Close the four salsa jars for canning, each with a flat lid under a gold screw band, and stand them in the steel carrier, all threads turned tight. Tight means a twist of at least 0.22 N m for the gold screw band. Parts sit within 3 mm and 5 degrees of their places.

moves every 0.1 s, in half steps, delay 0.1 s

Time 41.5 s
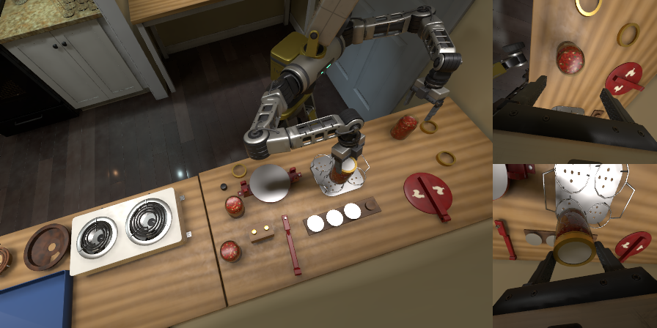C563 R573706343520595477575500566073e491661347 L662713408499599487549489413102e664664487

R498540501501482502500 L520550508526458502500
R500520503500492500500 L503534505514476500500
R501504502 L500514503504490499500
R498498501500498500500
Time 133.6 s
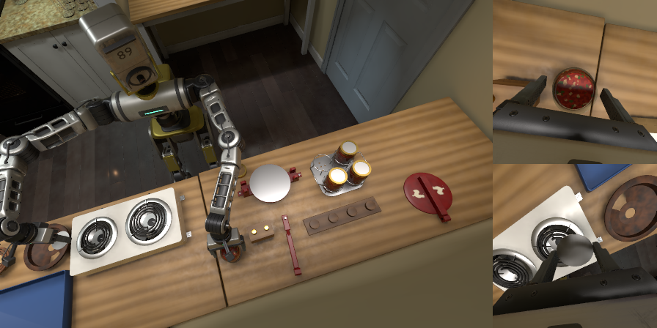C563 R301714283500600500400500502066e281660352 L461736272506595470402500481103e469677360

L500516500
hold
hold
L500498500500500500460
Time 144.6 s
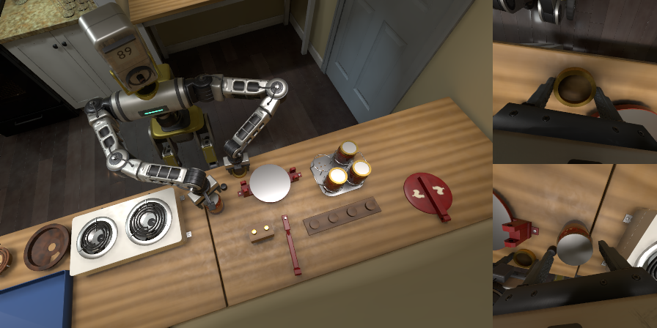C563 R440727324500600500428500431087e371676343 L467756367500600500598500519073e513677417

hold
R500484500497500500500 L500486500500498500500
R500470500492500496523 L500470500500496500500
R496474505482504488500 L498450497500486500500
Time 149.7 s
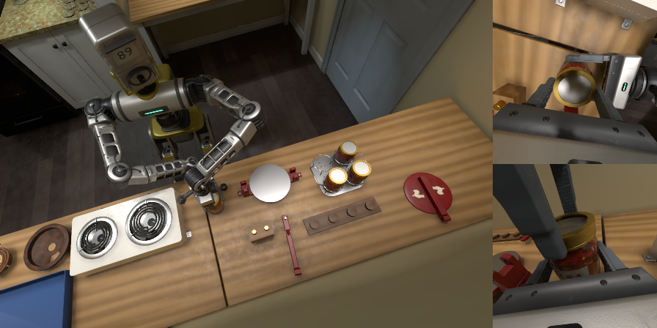C563 R443740320552521417415500447077e359691338 L440728324500600500482500598073e489661376

L501504502500600500500
L501504502500602500500
L500504500500604500500e502508499
L500504500500604500500
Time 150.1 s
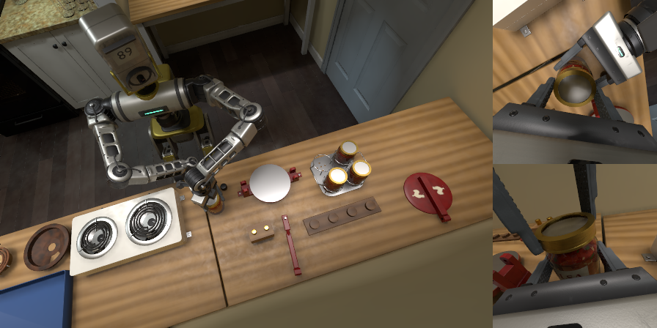C563 R443740320552521417415500447077e359691338 L440728324500600500556500583073e490663376

L500504500500602500500
L501504502500602500500
L501504502500602500500e500502500
L501504502500602500500
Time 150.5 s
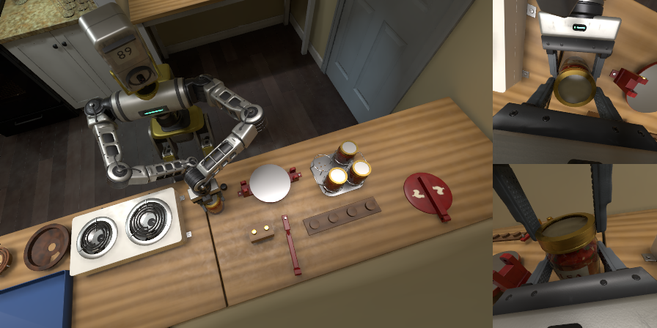C563 R443740320552521417415500447077e359691338 L440728324500600500596500529073e490665375

L500504500500602500500
L500504500500602500500
L500504500500604500500e504508502
L501504502500604500500
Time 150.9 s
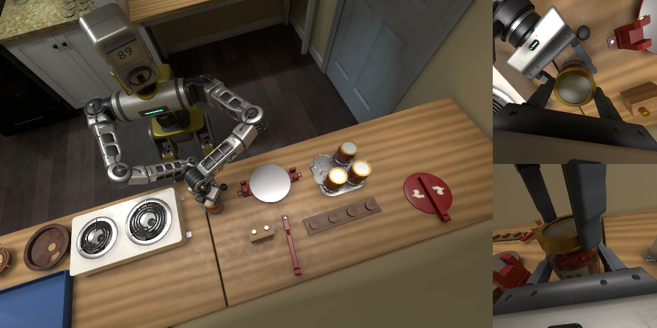C563 R443740320552521417415500447077e359691338 L440728324500600500584500445073e490667375

L501504502500602500500
L501504502500602500500e504506502
L500504500500602500500
L500504500500602500500e500502500
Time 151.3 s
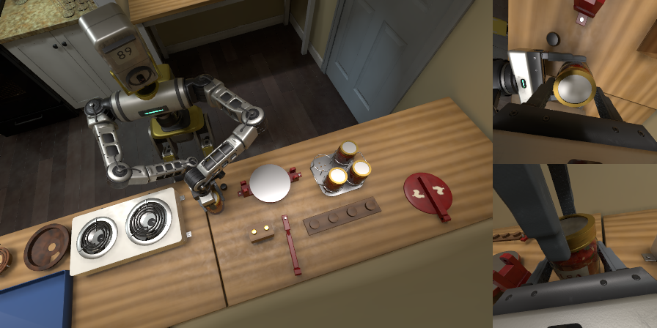C563 R443740320552521417415500447077e359691338 L440728324500600500521500402073e490668375

L500504500500602500500
L501504502500602500500
L501504502500602500500
L501504502500602500500e500500500
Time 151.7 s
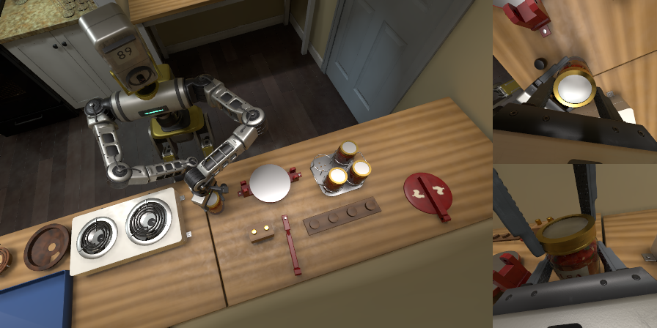C563 R443740320552521417415500447077e359691338 L440729324500600500446500416073e491670375

L500504500500602500500
L500504500500602500500
L501504502500602500500
L501504502500602500500e500502500
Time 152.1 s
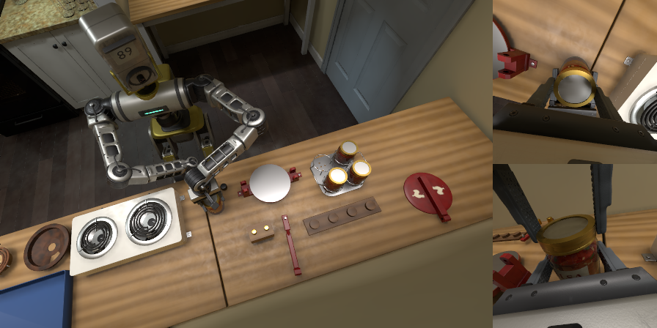C563 R443740320552521417415500447077e359691338 L440729324500600500405500469073e491670375

L501504502500602500500
L500504500500598500500
L500504500500580500500
L501504502500556500500
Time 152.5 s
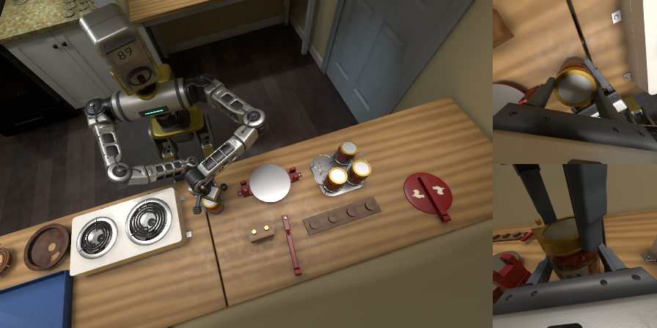C563 R443740320552521417415500447077e359691338 L440729324500600500412500547073e491671375

L501504502500530500500
hold
hold
L500504500500500500515
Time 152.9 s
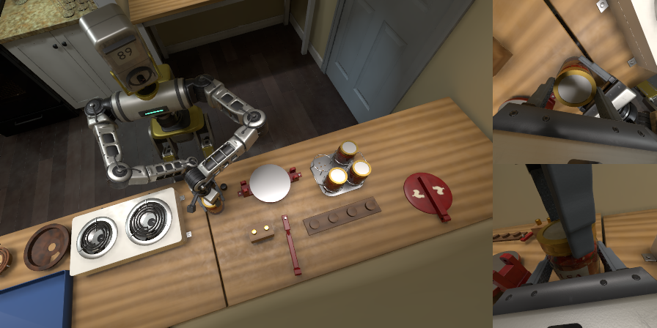C563 R443740320552521417415500447077e359691338 L440729324500600500419500559073e491672375

hold
hold
hold
L501498502500494500500
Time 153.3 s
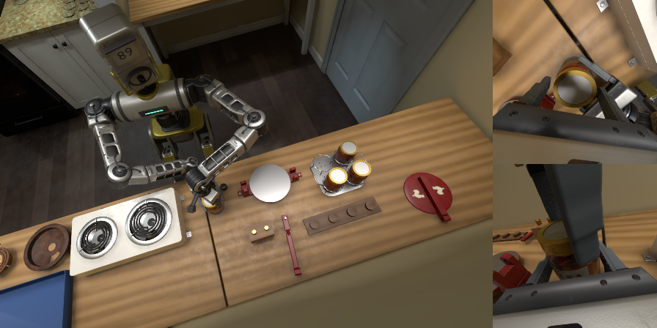C563 R443740320552521417415500447077e359691338 L440729324500600500419500559088e491672375

L500498500500466500500e501494502
L500500500500438500500
L500500500500428500500
L500500500500426500500e500496500
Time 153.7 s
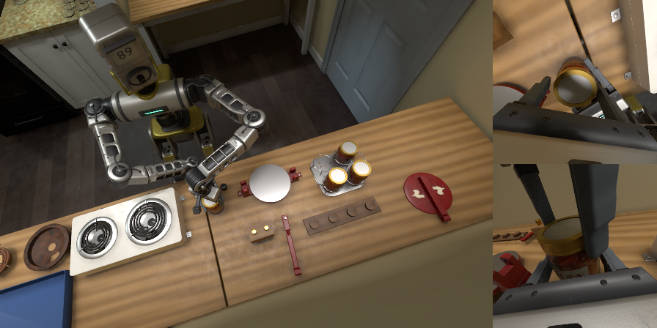C563 R443740320552521417415500447077e359691338 L440729324500600500403500524088e491672375

L500500500500424500500
L500500500500430500500
L500500500500456500500
L500500500500484500472
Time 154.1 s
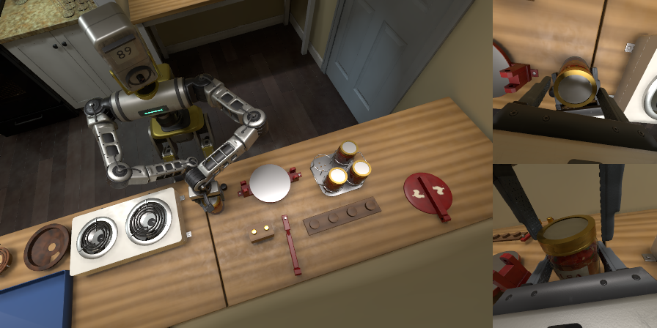C563 R443740320552521417415500447077e359691338 L440729324500600500403500476088e491671375

hold
hold
hold
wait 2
L500500500500516500500e497492500
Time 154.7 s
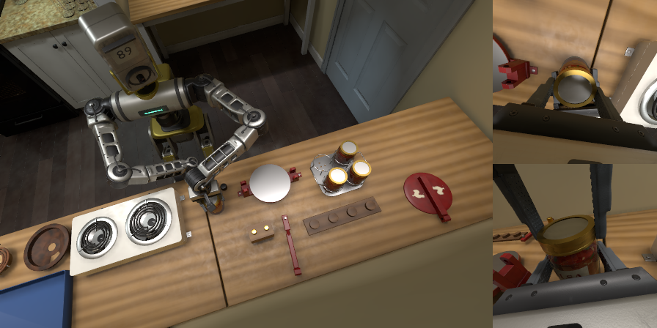C563 R443740320552521417415500447077e359691338 L440729324500600500403500475074e491671375

L500500500500532500500
L500502500500552500500
L501502502500572500500
L503500500500580500500
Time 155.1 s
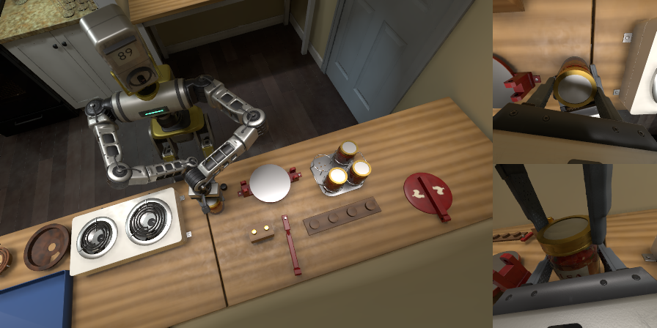C563 R443740320552521417415500447077e359691338 L440729324500600500400500506074e491671375

L503500500500576500500e499498498
L502500499500562500500
L500500500500544500500
L500500500500524500500
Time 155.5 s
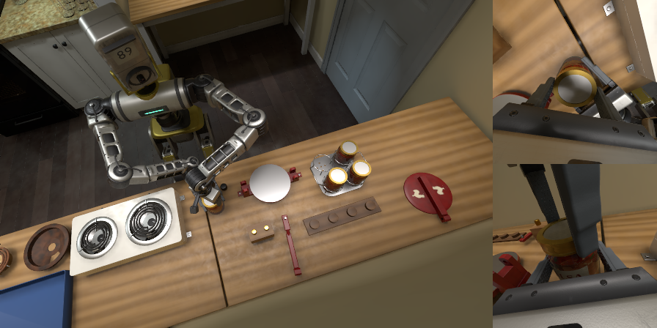C563 R443740320550521416414500449077e360691338 L440729324500600500416500555074e491671375

hold
L500500500500506500500
hold
R500500500500496500533
hold
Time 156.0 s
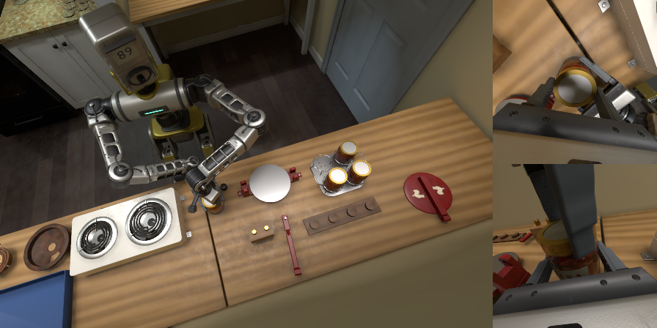C563 R443740320550521416414500449079e360691338 L440729324500600500418500557074e491671375

hold
hold
hold
hold
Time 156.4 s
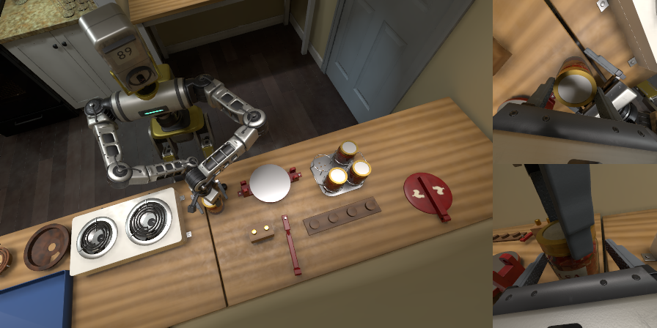C563 R443740320551521417415500448110e359691338 L440729324500600500419500559074e491671375

R490498514 L500490500
R480492531 L502476499500498500500
R465484558 L506450501499492498500
R453478576504500502500 L513428505499486498500
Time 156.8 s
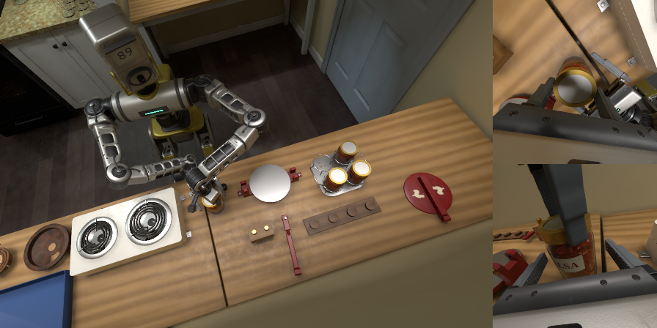C563 R438738327552521417415500447110e358691338 L441725324500600500417500556074e491669376

R464476557523500516500 L531414513498478501500
R482474527544500528500 L551416518498470501500e526462538
R493476515556500534500 L569432525500466500500e534470549
R494478512557500536500 L581450532500466500500e539486556
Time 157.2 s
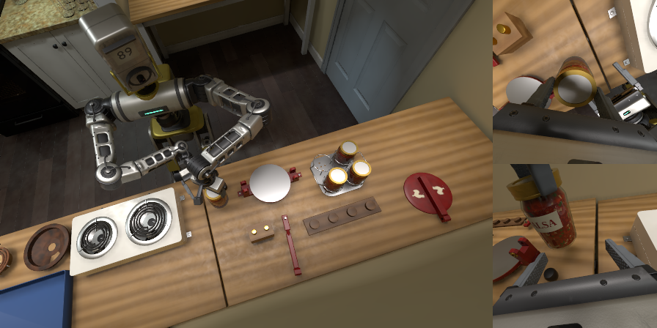C563 R433734335547546425415500447110e354686335 L450710327500600500409500541074e495664381

R494480509557500536500 L588464532500464500500e541494562
R495486511560500537500 L592474534500460500500
R494510512560500537500 L592482534500458500500
R491532516558500535500 L592486534500456500500
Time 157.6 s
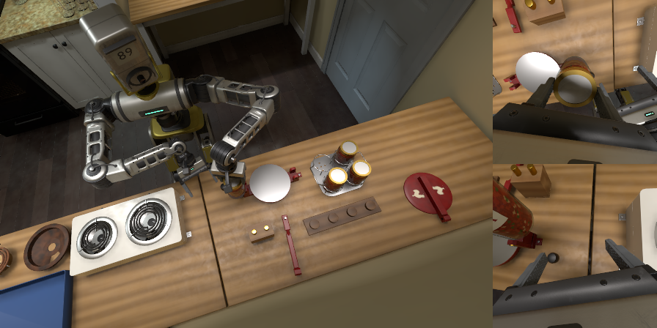C563 R432731337525588459415499447110e351678334 L472703335500600500400500508074e505663398

R490542517557500533500 L593488533500456500500
R491540516552500532500 L594490534499456498500
R494530512539500524500 L593492535499454498500e518506553
R496520508525500514500 L593492535500452500500e515508553
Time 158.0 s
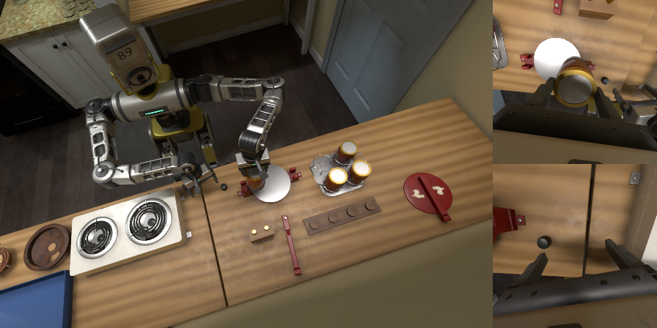C563 R430739340503600496415500447110e357684336 L493702343500600500404500473074e511666411

R497510502 L592494534500452500500e511510544
R498504501 L592496534500454500500e509512540
L593496535500454500500e506508537
L593496535500454500500
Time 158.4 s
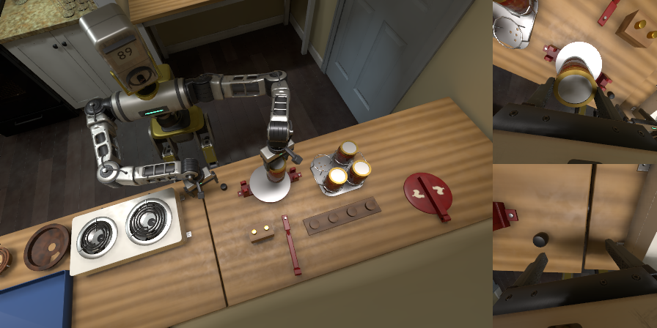C563 R430741340500600500415500447110e358685337 L514702351500600499420499440074e513668420

L593494533502454499500
L593494533502456499500
L592494534500458500500
L592494534499460498500
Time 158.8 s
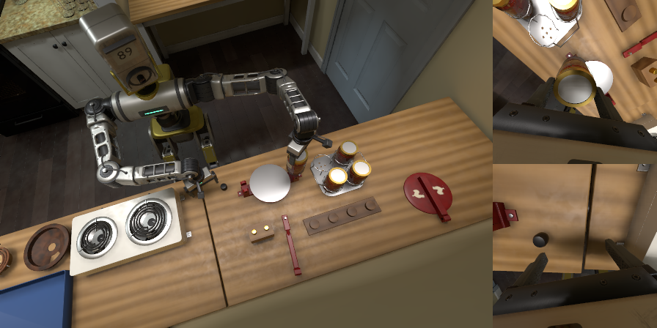C563 R430741340500600500415500447110e358685336 L535701359500600500445500416074e513670423

L592494534499460498500
L593494533500462500500
L592498531500466500500
L583506528499468498500
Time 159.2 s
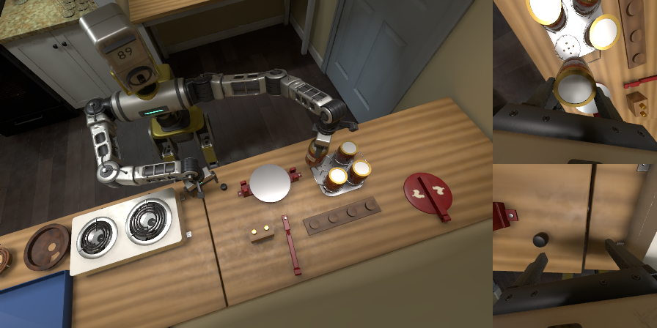C563 R430741340500600500415500447110e357685336 L556702366499600500472500404074e513668420

L556530517500474497500
L527550508502480499500
L507544500500486500500e500510507
L500526500500492500500e500504510
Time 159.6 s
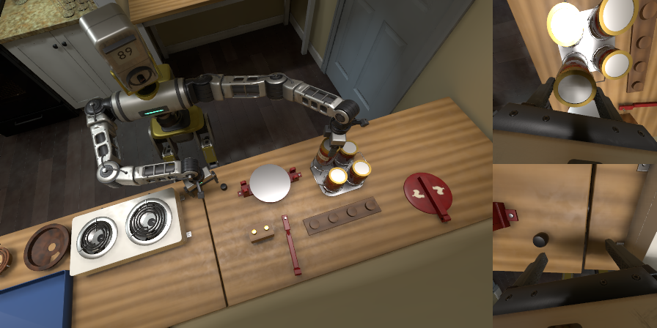C563 R430741340500600500415500447110e357685336 L565710369500600500488500401074e512670417

L497506500
L497498500
hold
hold
hold
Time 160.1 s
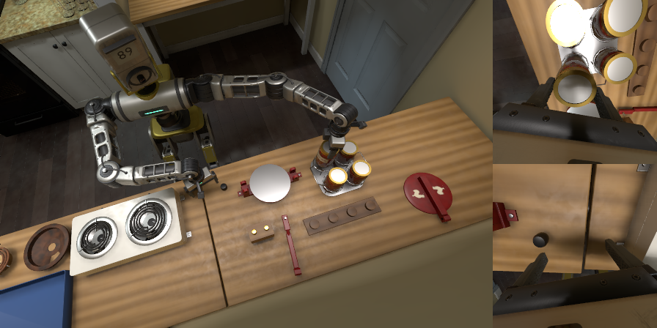C563 R430741340500600500415500447110e358685336 L564713369500600500490500401074e513670418

hold
hold
L497492500
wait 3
L500504500
L500518500
